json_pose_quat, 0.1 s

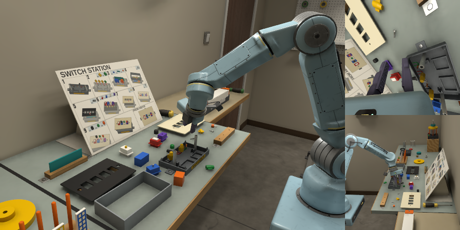R 511 138 75, 26 -33 -91, -89 28 -36, 31. Camera 125 903 437, 49 -80 -34, -84 -54 5
{"arm": {"position": [0.511, 0.138, 0.075], "rotation": [0.013, -0.561, 0.799, -0.217], "gripper": 0.031}}

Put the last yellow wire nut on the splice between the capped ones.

{"arm": {"position": [0.513, 0.097, 0.070], "rotation": [-0.026, -0.663, 0.693, -0.280]}}
